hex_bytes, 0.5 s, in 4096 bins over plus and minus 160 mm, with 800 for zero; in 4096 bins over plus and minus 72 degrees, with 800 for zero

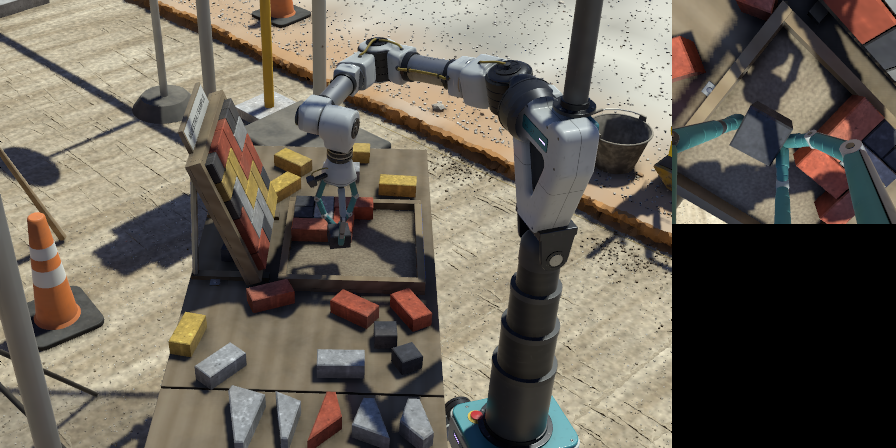R 6 1325 1867, -2 100 7, -15 -7 99, 31, tips 0 -56 200, 5 1 198, -5 1 198. Base. Camera 2288, 0 58 82, 100 0 0

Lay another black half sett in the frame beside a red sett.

7D386F80F8017F77F0D25800800800800800800800800800800800800
